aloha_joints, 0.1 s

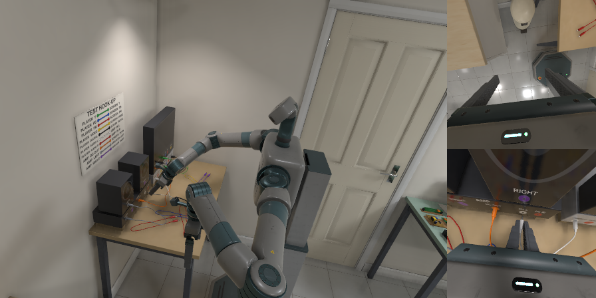R joints 65 32 -90 96 -145 68 75, 723 -150 870, 55 0 -84, -1 -100 0, 10. L joints 80 90 -68 142 -80 98 -127, 332 421 1115, 0 0 -100, 0 -100 0, 128. Torso joints 802. Base. Camera 209 1126 1918, 8 -88 -46, -98 -16 13
[1.405, 1.566, -1.183, 2.484, -1.395, 1.706, -2.211, 1.00, 1.143, 0.559, -1.563, 1.676, -2.529, 1.194, 1.317, 0.08, 0.802, 0.000, 0.000, 0.000]

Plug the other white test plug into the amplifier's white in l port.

[1.405, 1.566, -1.183, 2.483, -1.395, 1.706, -2.211, 1.00, 1.145, 0.556, -1.562, 1.664, -2.525, 1.189, 1.310, 0.00, 0.802, 0.000, 0.000, 0.000]
